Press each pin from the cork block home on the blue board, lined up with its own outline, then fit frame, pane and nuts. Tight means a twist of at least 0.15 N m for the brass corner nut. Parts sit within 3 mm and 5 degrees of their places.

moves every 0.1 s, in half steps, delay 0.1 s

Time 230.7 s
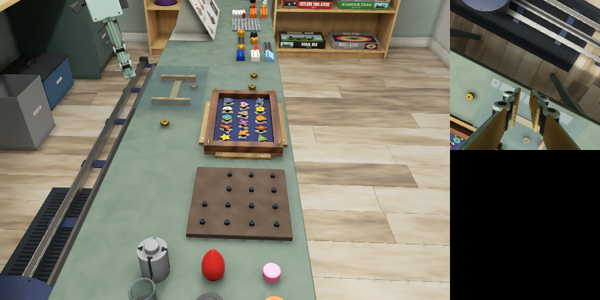C537 R429622514521598499462510592021e377440461

R497508507483440482500
R498508506481440482500
R500508504479442483500
R500510506476442484500
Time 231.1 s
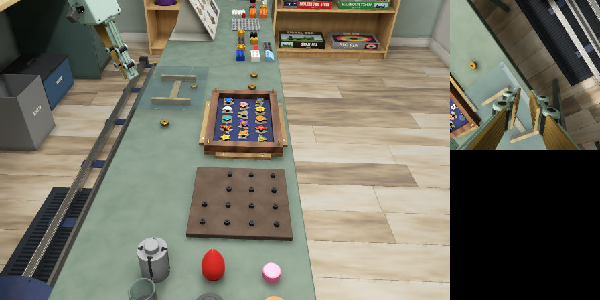C537 R429624515534594498427528563021e373441465

R498512506474442483500
R497512507474444483500
R499510508472446484500
R500510506474452485500
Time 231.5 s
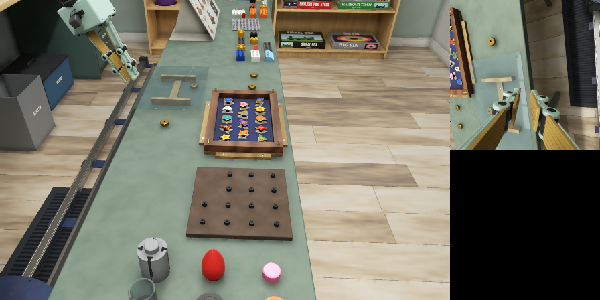C537 R428626517546589497413545519021e369444472

R500508504484472491500
hold
R500500500500500500500
hold
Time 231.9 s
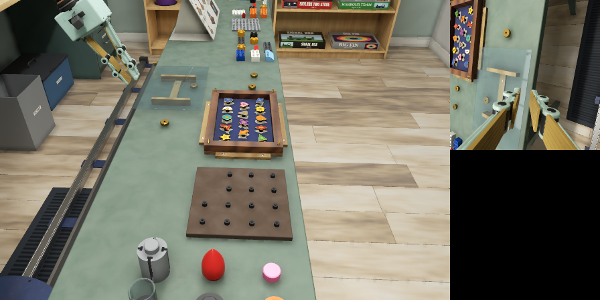C537 R428627518550587497413550505021e368446475

R500500500
hold
R499502502501500498500
R501510513498500488500
R502520527497500475500
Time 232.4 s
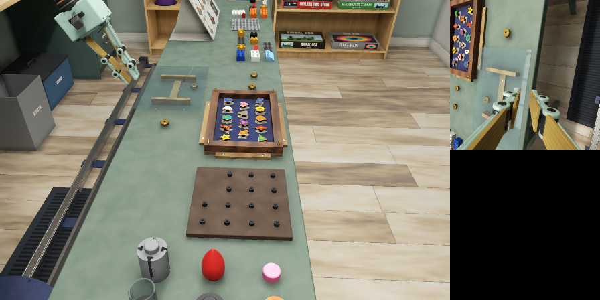C537 R428628518551586497414551505021e367447478

R502530538497500464500
R501530541498500456500
R506532539499500454500
R515534528498500458500
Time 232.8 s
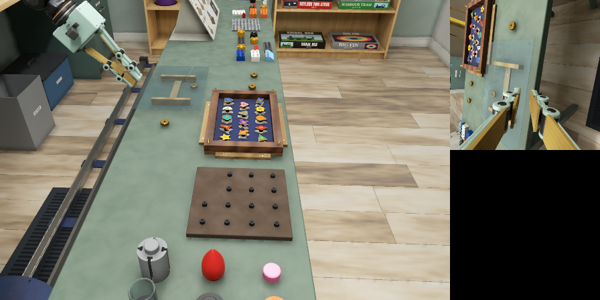C537 R429634526571570496430571504021e359464499

R524534516497500469500
R523522507500498483500
R520510499
R519502497
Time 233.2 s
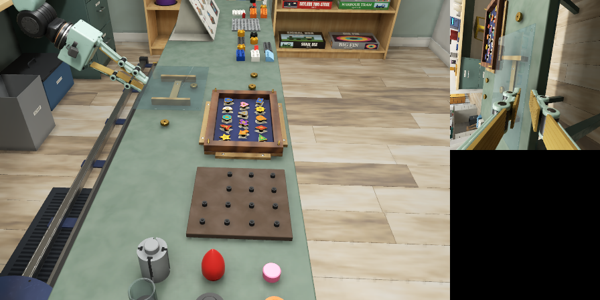C537 R434639529582556495444583503021e359476510

R515502500
R507500499
hold
R500500500
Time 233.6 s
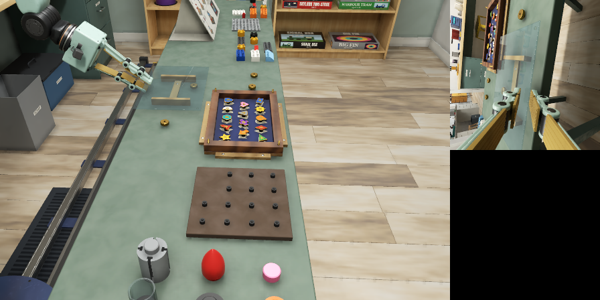C537 R436639528582556495444583503021e361476510

hold
hold
R500498500499500491500
R498496499498500484500
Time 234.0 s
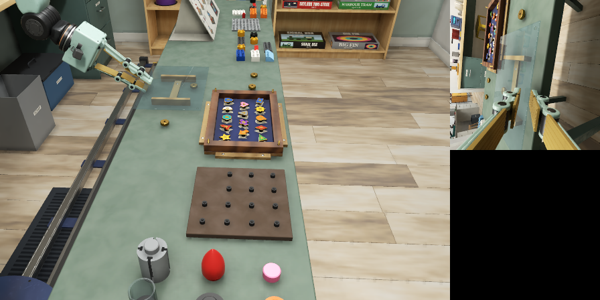C537 R436639528584555495446584503021e360477511

R497494501497500475500
R498490499498502467500
R496492500498502462500
R496490500498500462500
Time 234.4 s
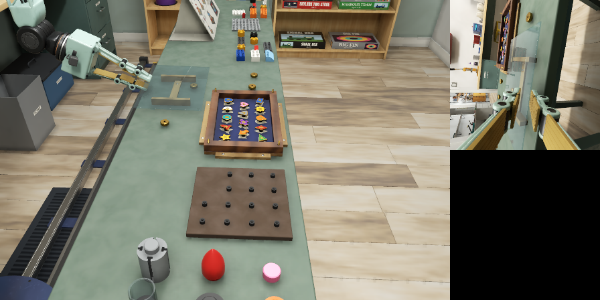C537 R435638528593536494464593502021e355489521

R496492500498500467500
R497494501497500471500
R497496501498500478500
R500500500500500485500
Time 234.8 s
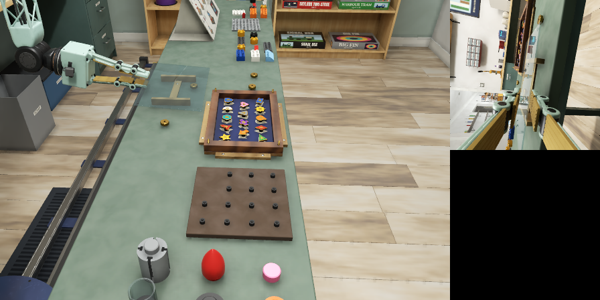C537 R435636529598517494483598501021e351503529

hold
hold
hold
R500500500500500500479
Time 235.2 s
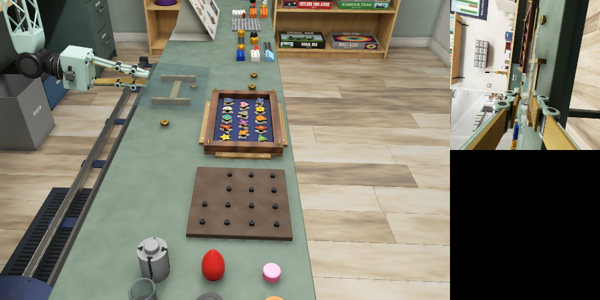C537 R435636528599514494486599501021e351506531

R498500499
hold
hold
hold
hold
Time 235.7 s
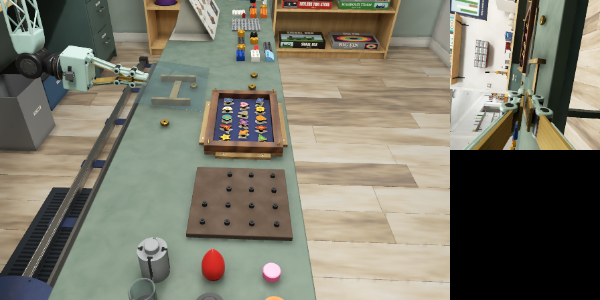C537 R435636528599514494486599501002e351506531

hold
hold
R500486500
R502470501
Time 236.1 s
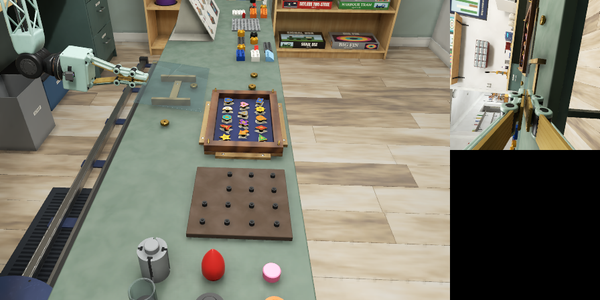C537 R435635529599514494486599501002e351505530

R504444495
R513428488
R542446461
R572480434
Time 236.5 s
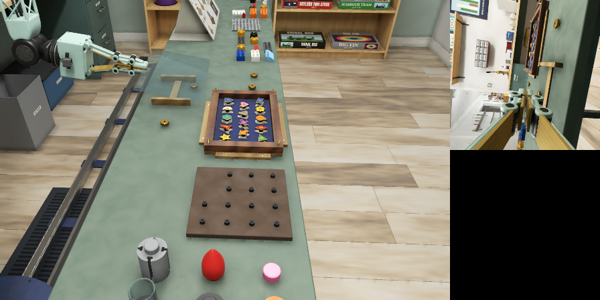C537 R439623525598516494484599501002e354491522

R588498421
R587500419
R587500419
R586500420
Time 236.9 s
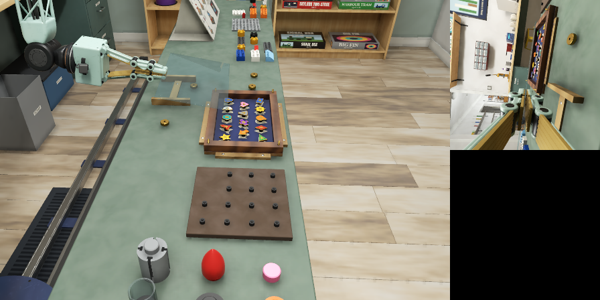C537 R458623507599515495485599501002e376492517

R586500420
R586500420
R584500420
R580500424
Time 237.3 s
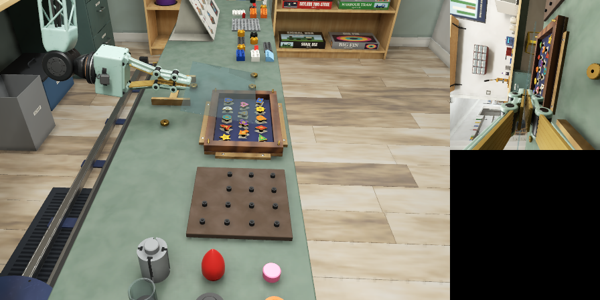C537 R477623490599515495485599501002e400493506

R566506438498502499500
R548512457
R527516476
R510518491
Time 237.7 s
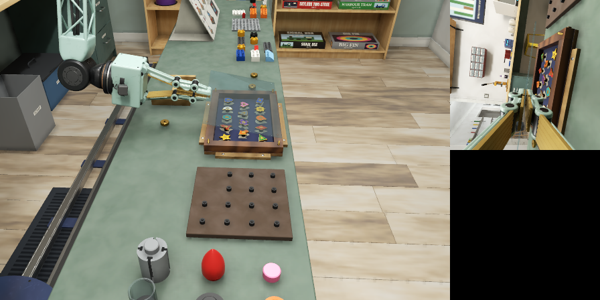C537 R488625480599516495484599501002e415495499

R500512500
hold
hold
hold
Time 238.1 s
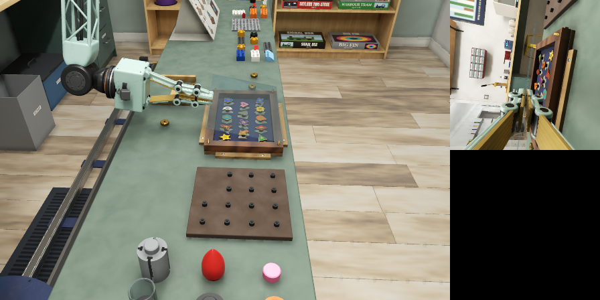C537 R488627480599516494485599501002e416497500

R500504500
R500508500501500498500
R500510500
R500508500
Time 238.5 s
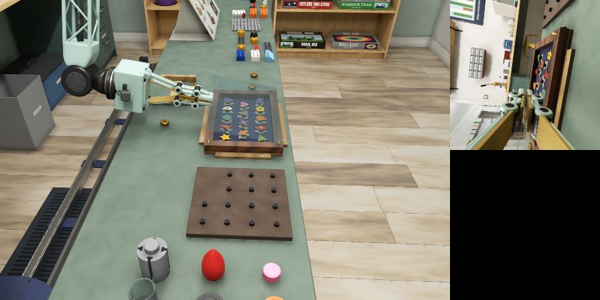C537 R488628480599515494485599501002e416499500

R499506497
R500502496
R501500498
R502500501
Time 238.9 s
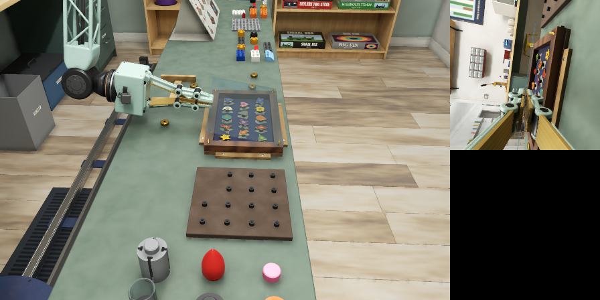C537 R488630480599515495485599501002e417500501

R501500503
R499500504
R496500500
R494502498
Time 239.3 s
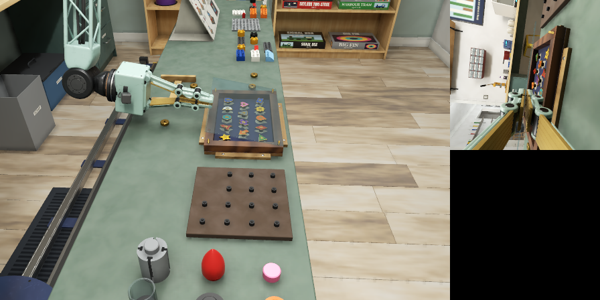C537 R488630480599515494485599501002e416500501

R499504497
hold
R500502500
R500500500500500500500
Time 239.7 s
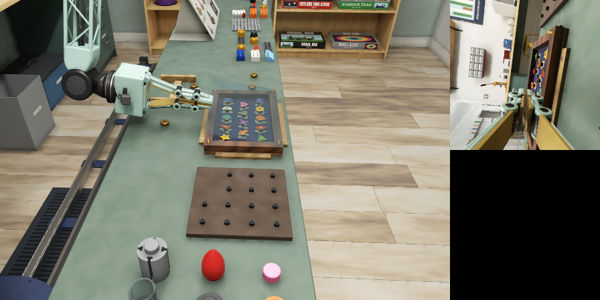C537 R488630480599515495485599501002e417501501

R500500500
hold
R500500500500500500515
hold
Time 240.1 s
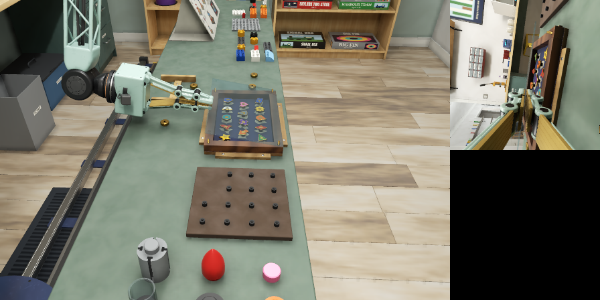C537 R488631480599516495484599501002e417501501

hold
hold
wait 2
R500500500502500501500
R503500499501500509500
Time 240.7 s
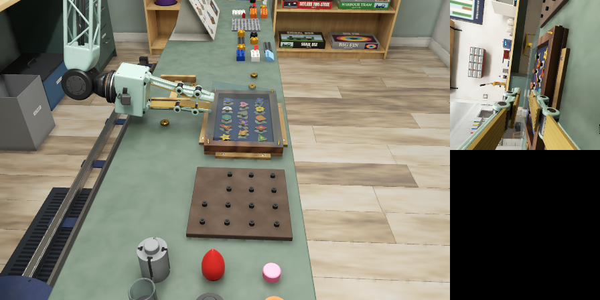C537 R488631480599516495484599501021e417501501

R504500500501500520500
R503500499502500527500
R500502500502500533500
R500502500502500538500
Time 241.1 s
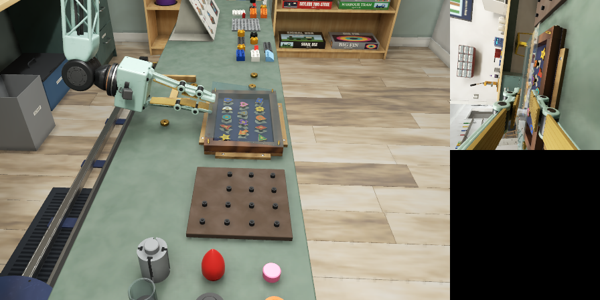C537 R489631480595530495470596502021e415486492

R500502500503498540500
R500504500503498540500
R498504499503500540500
R498504499505500536500
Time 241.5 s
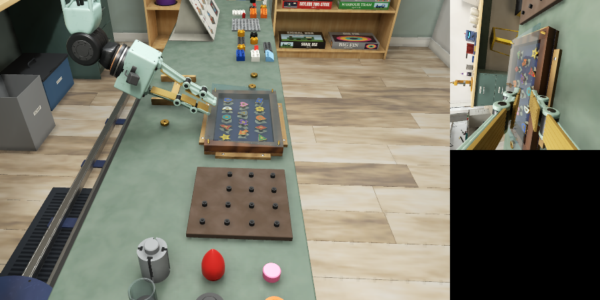C537 R489632480584554495446584503021e411467475

R500502500504498532500
R500502500503498529500
R500502500502498527500
R498502499501500524500
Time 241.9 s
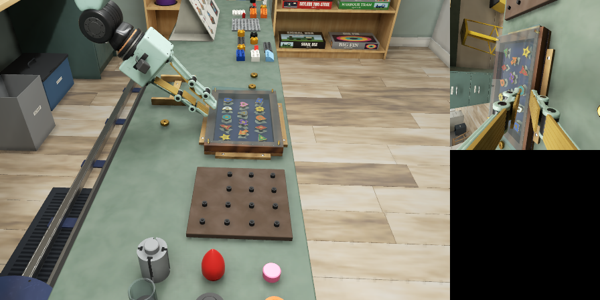C537 R489633480570571496429570504021e410457463

R498498499503500520500
R498490499503500520500
R498484499502498522500
R497488503502498516500
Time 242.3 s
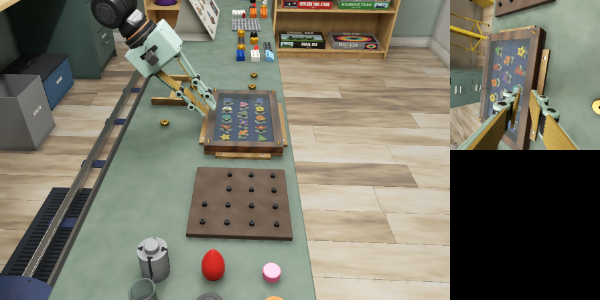C537 R488632480558581497419558504021e408451454

hold
hold
hold
R494482500
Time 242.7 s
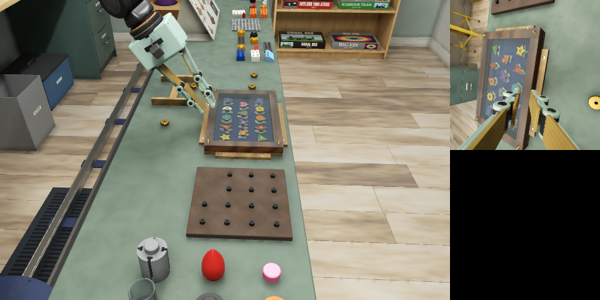C537 R488631480554584498416554504021e408450453

R489464500
R493462497501500507500
R502476494500500515500
R506484496500500517500
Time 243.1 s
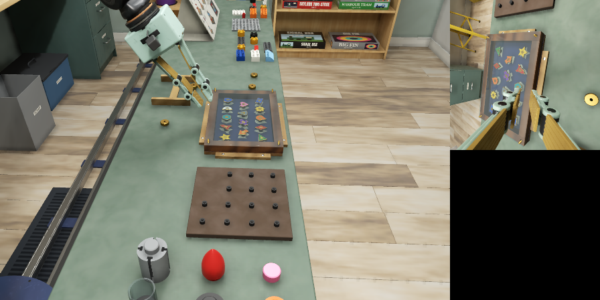C537 R486624480552586498414552504021e404445447

R505484498500500515500
R503486497501500513500
R503486497502500512500
R503486497502500512500
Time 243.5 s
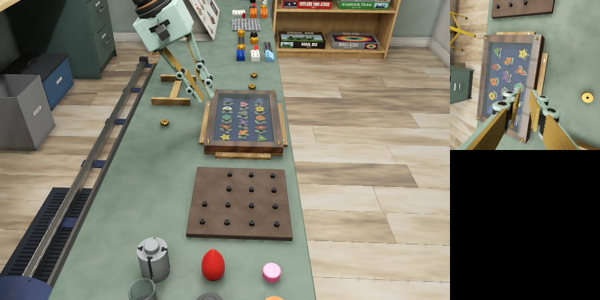C537 R487621479542591498409542505021e404443442

R506486496501500513500
R505486493500500515500
R506488491500500515500
R506492490500500517500
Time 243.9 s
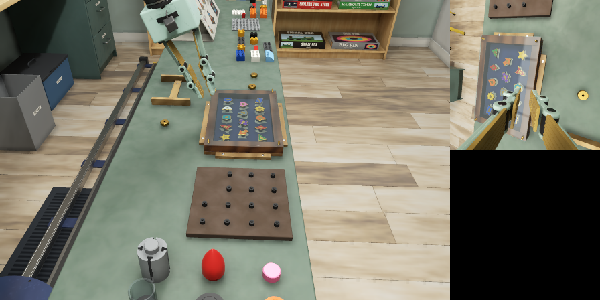C537 R489618478533594498406533505021e405442438

R507492492501500518500
R511490489502500522500
R511484483501500529516
R514482482503500531500
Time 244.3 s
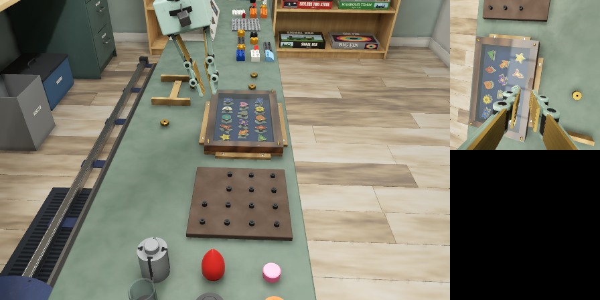C537 R490615475518598499402518505021e410443434

R516480481503500529500
R512486486503500520500
hold
R500500500499500502500
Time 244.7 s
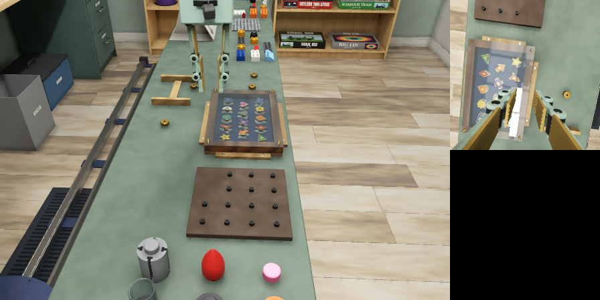C537 R493612472500600501400500505037e417446431

hold
hold
hold
R485508500500492500500
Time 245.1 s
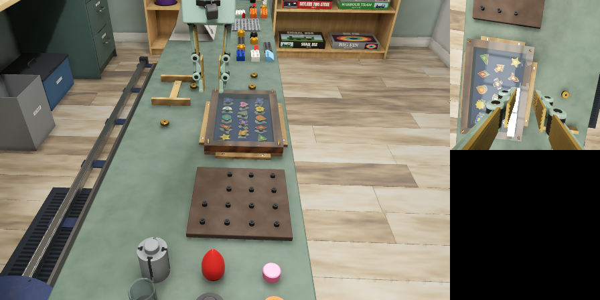C537 R493612472500600500400500505037e417446431

R468514504500480500500
R447522509500466500500
R435526511500452500500
R429530510500444500500
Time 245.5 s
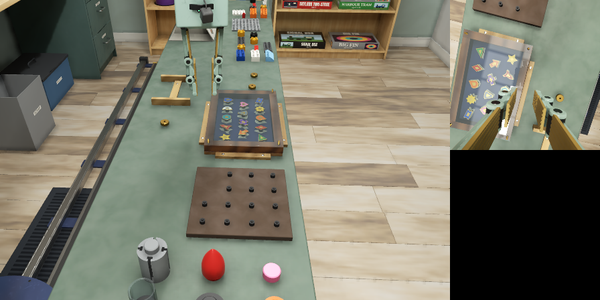C537 R485616473500600500401500486037e413445433

R429530510500442500500
R428530512500440500500
R428532512499442502500
R435538511499448502500
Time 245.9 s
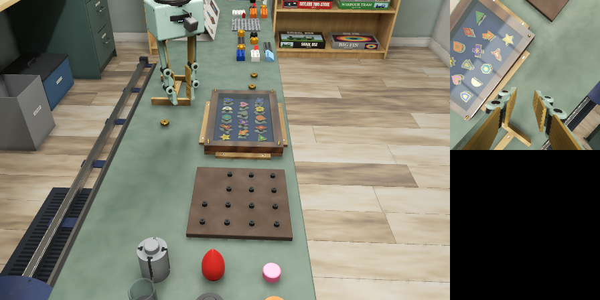C537 R469622476501600500417501444037e408443437

R445542508501458503500
R466538504501476503500
R487530501501492503500
R499518502
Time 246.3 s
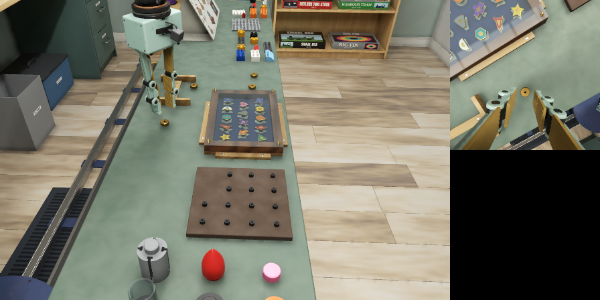C537 R459631477501600500435501424037e409445442

hold
hold
hold
hold
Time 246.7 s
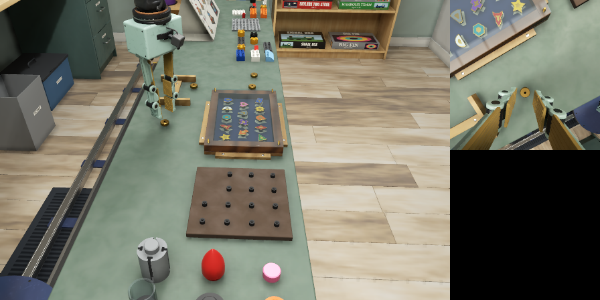C537 R459632477500600500435501424037e410446442

R500514500
R498528499
R500534500
R500530500
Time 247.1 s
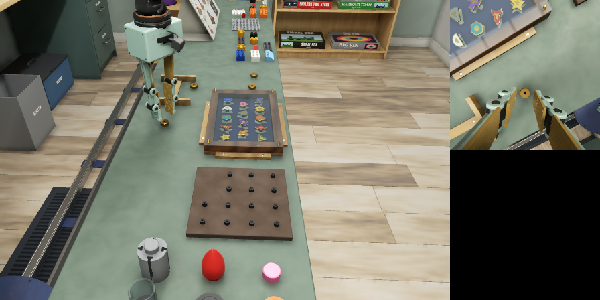C537 R459636477500600500435500424037e413449444

R500526500
R500518500
R500508500
hold
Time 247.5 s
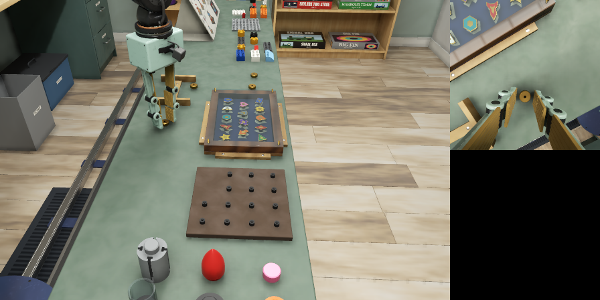C537 R459641477500600500435500424037e415451446

R498500499500500500463
hold
hold
hold
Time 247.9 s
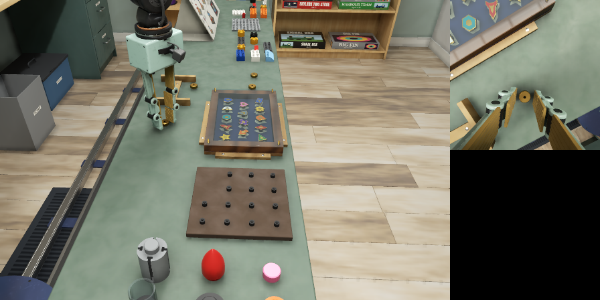C537 R459641477500600500435500424030e415451446

hold
hold
R500498500
R500486500
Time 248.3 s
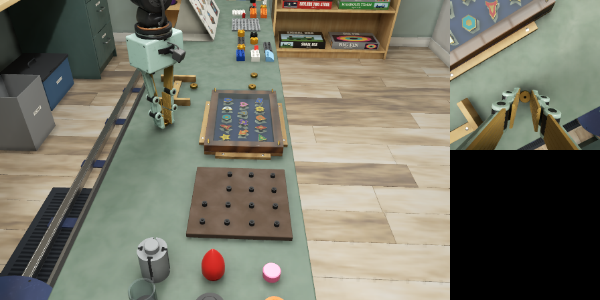C537 R459641477500600500435500424023e415451446

R500474500
R500466500
R502466501
R500478500
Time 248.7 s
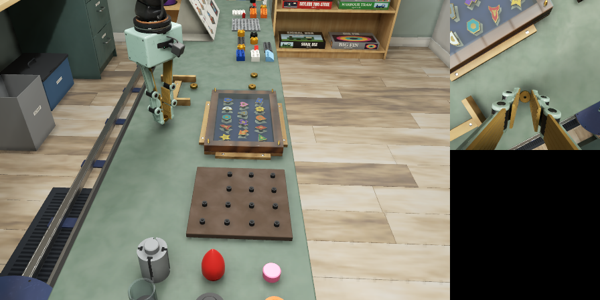C537 R459635477500600501435501424023e411447443

R500494500
hold
hold
R503480497
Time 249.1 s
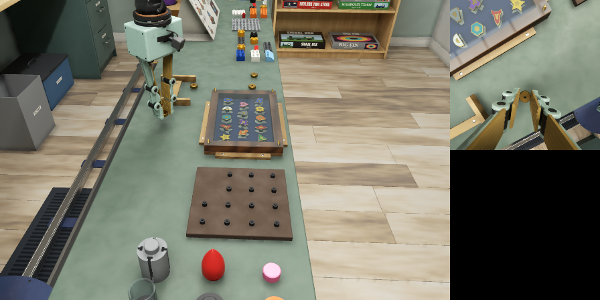C537 R459634477500600500435500424023e411447443

R511464489500496500500
R534462464500478500500
R560476442500460500500
R569488431499448502500
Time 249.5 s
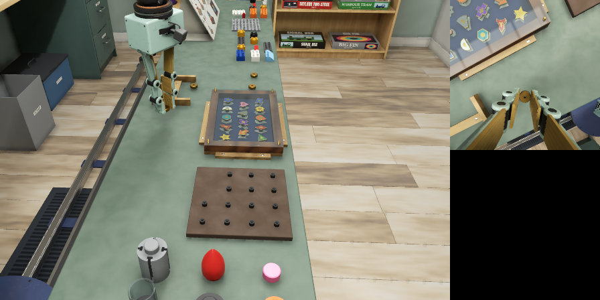C537 R464627472500600501444501417023e411444435

R567498430498440499500
R569502431497438497500
R570502429497436497500
R566502434497444497500
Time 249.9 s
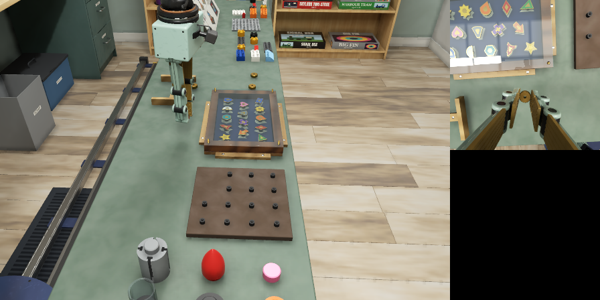C537 R479626457499600501486501401023e419446425

R559506440497456497500
R543510457497472497500
R525516476497488497500
R510512491
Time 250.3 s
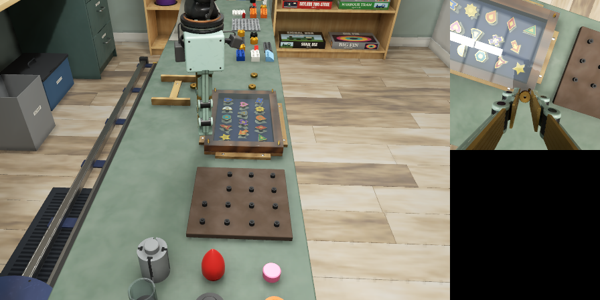C537 R491628446498600501515501401023e426449420

R503506499
hold
hold
hold
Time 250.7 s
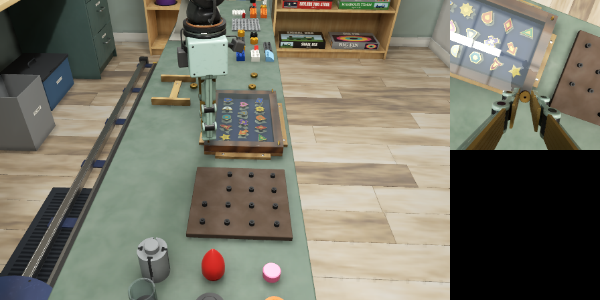C537 R491629445500600500515500401023e426449421

R500502500
R500508500
R499512502
R499512502
R498510499
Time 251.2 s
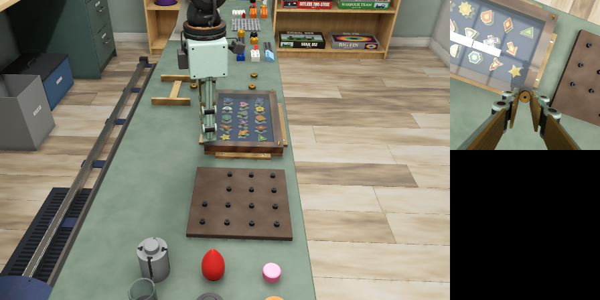C537 R491631445500600500515500401023e427450422

R500510500
hold
hold
R500500500
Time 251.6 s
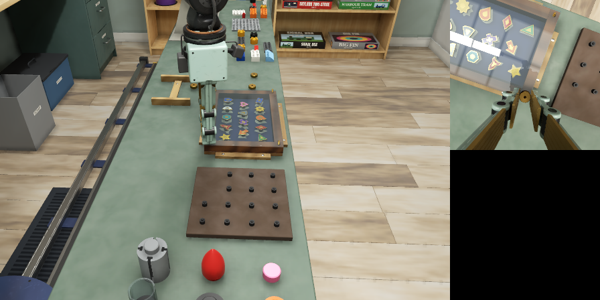C537 R491632445500600500515500401023e428451422

hold
hold
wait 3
R502500501500534500500
R502500501500570500500
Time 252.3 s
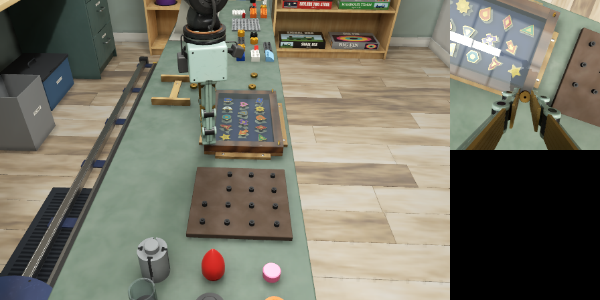C537 R491632445500600500512500401023e428451422

R502500501500582500500
R502500501500580500500
R502500501500580500500
R502500501500582500500
